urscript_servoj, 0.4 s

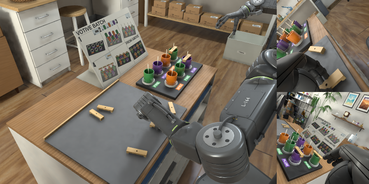R joints 82 71 -84 93 138 -52 -46, 520 -256 187, -3 44 -90, 59 73 34, 81, tips 13 -10 103, 18 89 104, 3 90 105, -11 90 102, -24 88 86. L joints 107 111 -128 118 109 -53 -67, 306 387 24, 0 0 -100, -47 88 0, 14, tips 13 -26 104, 20 -53 105, 5 -52 105, -8 -34 51, -18 -33 46. Torso joints 633. Base. Camera -129 807 662, 63 -46 -62, -59 -81 1
servoj([1.4246, 1.2439, -1.4581, 1.6246, 2.4125, -0.9113, -0.7950]) # right
rq_move(0) # right
set_thumb([0.013, -0.010, 0.103]) # right
set_index([0.018, 0.089, 0.104]) # right
set_middle([0.003, 0.090, 0.105]) # right
set_ring([-0.011, 0.090, 0.102]) # right
set_little([-0.024, 0.088, 0.086]) # right
servoj([1.8641, 1.9330, -2.2285, 2.0562, 1.9078, -0.9326, -1.1658]) # left
rq_move(210) # left
set_thumb([0.013, -0.026, 0.104]) # left
set_index([0.020, -0.053, 0.105]) # left
set_middle([0.005, -0.052, 0.105]) # left
set_ring([-0.008, -0.034, 0.051]) # left
set_little([-0.018, -0.033, 0.046]) # left
set_torso([0.633])
set_base([0.000, 0.000, 0.0000])

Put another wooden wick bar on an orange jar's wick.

servoj([1.8610, 1.9511, -2.1762, 2.0788, 1.9064, -0.9754, -1.1379]) # left
rq_move(253) # left
set_thumb([0.014, -0.033, 0.102]) # left
set_index([0.020, -0.049, 0.104]) # left
set_middle([0.005, -0.048, 0.104]) # left
set_ring([-0.008, -0.035, 0.048]) # left
set_little([-0.018, -0.034, 0.044]) # left
